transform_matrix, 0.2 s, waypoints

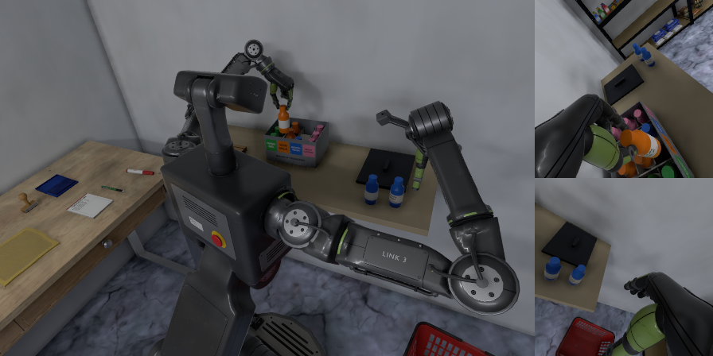R 363 -339 263, 1 0 -100, 100 0 1, 96, tips 15 -12 123, 21 106 124, 4 106 125, -13 107 122, -28 104 102. L 515 240 236, 0 0 -100, -28 96 0, 11, tips 16 -27 124, 16 -62 125, 7 -45 63, -10 -43 56, -22 -42 51. Base. Camera -358 -537 797, 55 58 -60, 66 -74 -10
right matrix: -0.003 1.000 0.009 0.363 1.000 0.003 0.004 -0.339 0.004 0.009 -1.000 0.263; gripper: 0.096; thumb: 0.015 -0.012 0.123; index: 0.021 0.106 0.124; middle: 0.004 0.106 0.125; ring: -0.013 0.107 0.122; little: -0.028 0.104 0.102
left matrix: -0.959 -0.282 0.001 0.515 -0.282 0.959 0.004 0.240 -0.002 0.003 -1.000 0.236; gripper: 0.011; thumb: 0.016 -0.027 0.124; index: 0.016 -0.062 0.125; middle: 0.007 -0.045 0.063; ring: -0.010 -0.043 0.056; little: -0.022 -0.042 0.051
base: 0.000 0.000 0.000

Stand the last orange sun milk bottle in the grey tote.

right matrix: -0.003 1.000 0.008 0.363 1.000 0.003 0.004 -0.340 0.004 0.009 -1.000 0.263
left matrix: -0.959 -0.282 0.019 0.515 -0.282 0.959 0.000 0.239 -0.018 -0.006 -1.000 0.225; gripper: 0.000; thumb: 0.018 -0.044 0.119; index: 0.019 -0.045 0.119
